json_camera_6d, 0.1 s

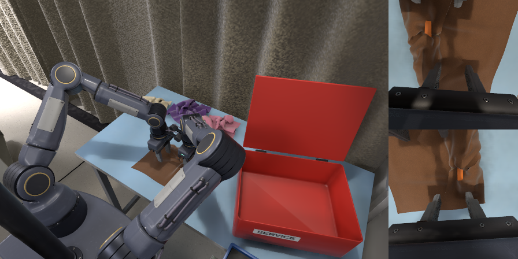R -17 130 1027, -4 67 74, 54 -61 58, 47. L -128 107 1049, 4 71 70, -54 61 -59, 45. Base. Camera 868, 0 -70 -72
{"right": {"position": [-0.017, 0.130, 1.027], "rotation": [-0.844, -0.418, 0.336, 0.535, -0.610, 0.584], "gripper": 0.047}, "left": {"position": [-0.128, 0.107, 1.049], "rotation": [0.844, 0.350, -0.407, -0.535, 0.607, -0.588], "gripper": 0.045}, "base": [0.000, 0.000, 0.000]}

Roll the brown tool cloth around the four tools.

{"right": {"position": [-0.017, 0.139, 1.036], "rotation": [-0.848, -0.415, 0.330, 0.528, -0.610, 0.591], "gripper": 0.044}, "left": {"position": [-0.128, 0.117, 1.058], "rotation": [0.843, 0.349, -0.409, -0.536, 0.606, -0.588], "gripper": 0.044}, "base": [0.000, 0.000, 0.000]}
